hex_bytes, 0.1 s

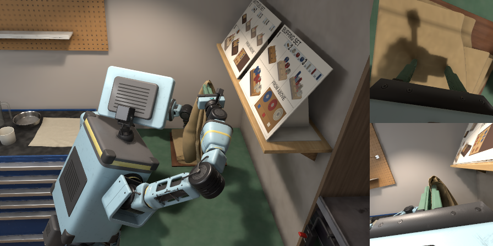R 125 675 1291, -16 -17 97, 99 0 17, 5. L 111 1188 1592, 28 96 6, 17 1 -99, 69. Base. Camera 1241, 2 56 83, 100 -4 0

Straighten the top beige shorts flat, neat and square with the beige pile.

800800800800800800FFF80D8158048018098125CF800800800
